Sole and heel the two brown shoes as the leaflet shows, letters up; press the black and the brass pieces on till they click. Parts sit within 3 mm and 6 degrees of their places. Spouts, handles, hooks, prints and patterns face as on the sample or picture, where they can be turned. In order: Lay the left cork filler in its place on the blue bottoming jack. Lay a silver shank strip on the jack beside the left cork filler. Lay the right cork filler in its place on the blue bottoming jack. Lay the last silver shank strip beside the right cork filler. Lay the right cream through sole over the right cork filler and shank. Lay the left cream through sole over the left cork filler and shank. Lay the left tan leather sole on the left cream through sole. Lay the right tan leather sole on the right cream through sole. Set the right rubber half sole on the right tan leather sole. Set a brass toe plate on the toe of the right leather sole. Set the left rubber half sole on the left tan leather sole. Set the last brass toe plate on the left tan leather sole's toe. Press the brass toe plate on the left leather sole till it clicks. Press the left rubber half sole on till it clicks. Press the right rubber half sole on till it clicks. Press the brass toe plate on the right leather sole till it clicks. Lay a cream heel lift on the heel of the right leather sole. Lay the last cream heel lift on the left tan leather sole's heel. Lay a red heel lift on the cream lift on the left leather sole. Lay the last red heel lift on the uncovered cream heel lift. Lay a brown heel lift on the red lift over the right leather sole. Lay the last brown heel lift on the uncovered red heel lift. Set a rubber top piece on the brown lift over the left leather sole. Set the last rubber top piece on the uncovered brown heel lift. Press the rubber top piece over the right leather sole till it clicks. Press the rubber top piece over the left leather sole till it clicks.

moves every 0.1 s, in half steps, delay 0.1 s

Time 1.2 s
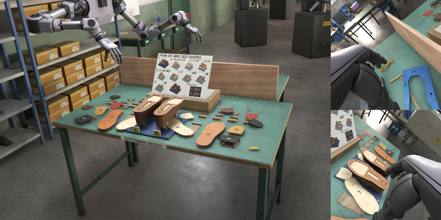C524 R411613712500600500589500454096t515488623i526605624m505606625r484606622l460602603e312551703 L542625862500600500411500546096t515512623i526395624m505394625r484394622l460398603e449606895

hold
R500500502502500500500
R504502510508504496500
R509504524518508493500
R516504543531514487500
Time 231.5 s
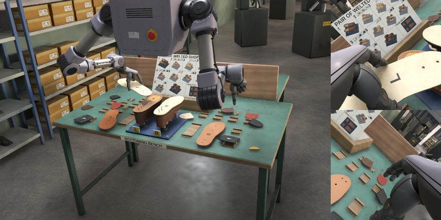C524 R578653630507599514528484595083t515498625i525596626m505596625r489540566l473538559e533609528 L440657713512599494426505433084t515501625i525402627m505402625r488458556l472460551e368595636

L525494475494544498500
L525496475496544500500
L525498475496544500500
L527500475494544500500
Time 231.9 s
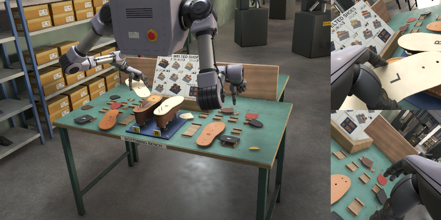C524 R578653630507599514528484595083t515498625i525596626m505596625r489540566l473538559e532609528 L446656706508599486407503464084t515501625i525402627m505402625r488458556l472460551e370597642

L527500475494544500500
L527502473496544502500
L527504471496544502500
L529506471496544502500
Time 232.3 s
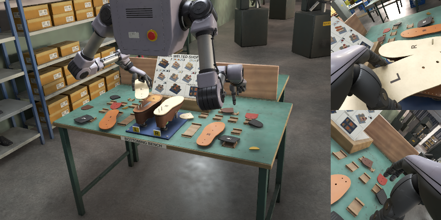C524 R578653630507599514528484595083t515498625i525596626m505596625r489540566l473538559e532609528 L451656701503598482400502493084t515501625i525402627m505402625r488458556l472460551e378604644

L527508473496544504500
L527512473496544504500
L527514475496542504500
L523520479498534504500
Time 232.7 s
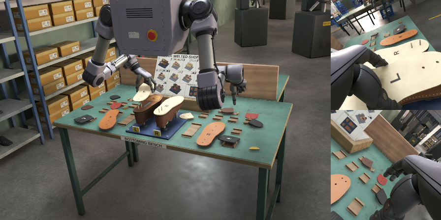C524 R578653630508599514528484595083t515498625i525596626m505596625r489540566l473538559e532609528 L456658695495598480403500526084t515501625i525402627m505402625r488458556l472460551e395615644

L519526481498528502500
L511532488498516502500
L502532496
L500518500
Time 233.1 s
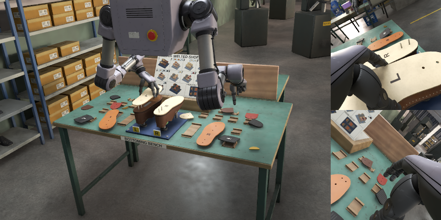C524 R578653630507599514528484595083t515498625i525596626m505596625r489540566l473538559e532609528 L460664691490597479409500542084t515501625i525402627m505402625r488458556l472460551e410621642

L498506500500500500500
hold
hold
L500504502
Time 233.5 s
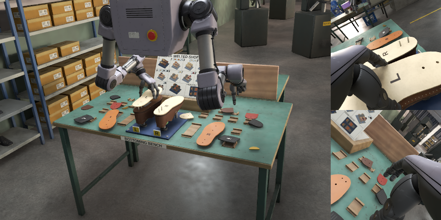C524 R578653630507599514528484595083t515498625i525596626m505596625r489540566l473538559e533609528 L459666691490597479409500542084t515501625i525402627m505402625r488458556l472460551e411622641

L502510502
L502512502
L500510502
L500508502
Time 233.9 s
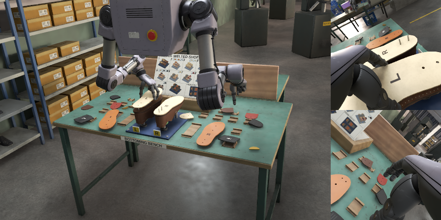C524 R578653630507599514528484595083t515498625i525596626m505596625r489540566l473538559e533609528 L460668691490597479409500542084t515501625i525402627m505402625r488458556l472460551e412622641

L500508500
hold
hold
hold
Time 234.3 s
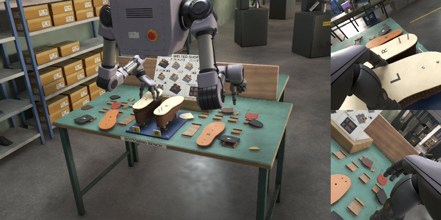C524 R578653630507599514528484595083t515498625i525596626m505596625r489540566l473538559e533609528 L459669691490597479409500542084t515501625i525402627m505402625r488458556l472460551e412622641

L502504502498500502500
L502512502496500504500
L502516502494500504500
L500516502492500506500
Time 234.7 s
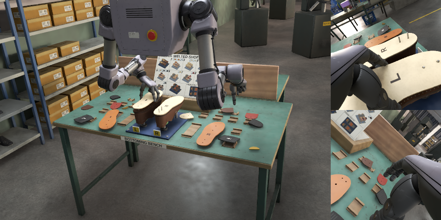C524 R578653630507599514528484595083t515498625i525596626m505596625r489540566l473538559e533609528 L460671692488596477409499542084t515501625i525402627m505402625r488458556l472460551e415623642

L500514502492498506500
L502512502
L500506500498500502500
hold
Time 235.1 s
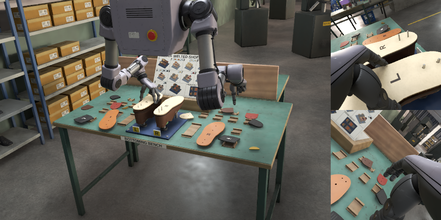C524 R578653630507599514528484595083t515498625i525596626m505596625r489540566l473538559e533609528 L459674692486595473409498541084t515501625i525402627m505402625r488458556l472460551e417623643

hold
hold
Lt501490501i500503501m500507501
Lt500497500i500501500m500502500
Lt500501500i500499500m500499500
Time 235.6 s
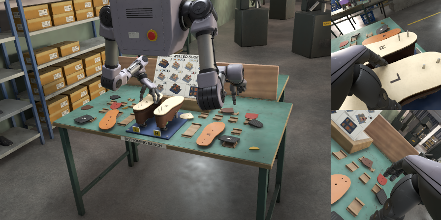C524 R578653630507599514528484595083t515498625i525596626m505596625r489540566l473538559e533609528 L459674692485595472409498542084t515501625i525402627m505402625r488458556l472460551e418623644

hold
Lt500500501m500499500
Li500498499m500499500
Lt500502500m500497500
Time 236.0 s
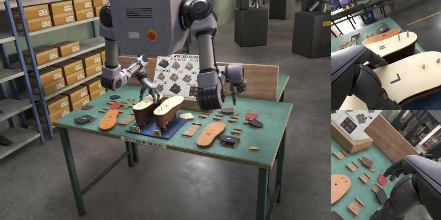C524 R578653630507599514528484595083t515498625i525596626m505596625r489540566l473538559e533609528 L459674692485595472409498542088t514504625i525402627m505400625r488458556l472460551e418623644

Lt500503500m500496500
Lt500506499i501494498r500502505l500501504
Lt501505499i501492498r500503506
Li501491497r500502507l500501504
